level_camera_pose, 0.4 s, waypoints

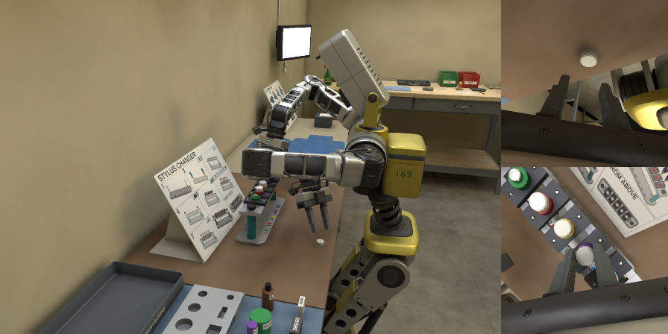R 58 531 1390, -24 94 -24, -70 0 72, 24. L 228 644 1175, 23 88 -41, 87 0 49, 40. Base. Camera 707, 0 35 94, 100 0 0
R514633597476594476430500572024 L557661544523588459587500549040 B500500500

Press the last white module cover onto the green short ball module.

R514633597476594476430500572000 L557669544
